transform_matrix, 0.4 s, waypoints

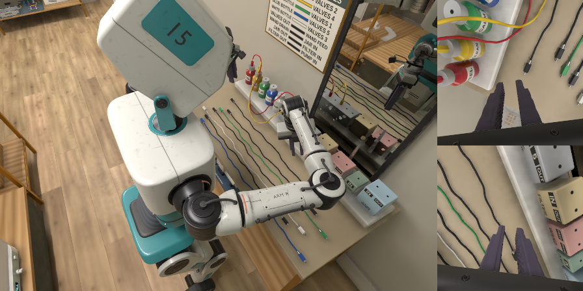R 538 -76 126, 25 -12 -96, 80 -53 27, 20. L 546 447 142, 25 9 -96, -84 -47 -26, 22. Base. Camera -33 -473 942, 29 55 -78, 88 -48 -1
right matrix: 0.546 0.800 0.248 0.538 0.837 -0.534 -0.121 -0.076 0.036 0.273 -0.961 0.126; gripper: 0.020
left matrix: 0.476 -0.843 0.251 0.546 -0.878 -0.469 0.089 0.447 0.043 -0.262 -0.964 0.142; gripper: 0.022
base: 0.000 0.000 0.000

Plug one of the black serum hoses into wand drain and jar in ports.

right matrix: 0.311 0.948 0.069 0.535 0.891 -0.266 -0.368 -0.148 -0.330 0.176 -0.927 0.103
left matrix: 0.246 -0.965 0.086 0.542 -0.916 -0.203 0.347 0.423 -0.317 -0.165 -0.934 0.091; gripper: 0.020
